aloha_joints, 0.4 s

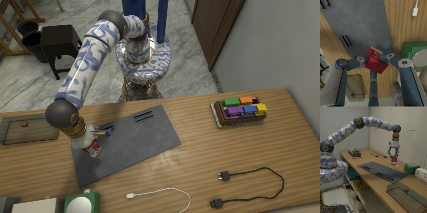R joints 17 47 -9 57 7 77 9, 614 -217 959, 1 0 -100, 83 -56 1, 33, tips 0 -23 146, 23 13 146, -22 12 146. Torso joints 483. Base. Camera 838 -20 1610, -49 12 -87, 14 99 6
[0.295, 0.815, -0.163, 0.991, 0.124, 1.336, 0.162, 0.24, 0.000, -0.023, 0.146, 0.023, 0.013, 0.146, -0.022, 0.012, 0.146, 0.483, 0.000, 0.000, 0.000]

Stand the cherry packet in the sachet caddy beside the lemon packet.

[0.236, 0.626, -0.162, 1.180, 0.154, 1.266, 0.260, 0.13, 0.000, -0.018, 0.144, 0.016, 0.009, 0.144, -0.015, 0.009, 0.143, 0.483, 0.000, 0.000, 0.000]
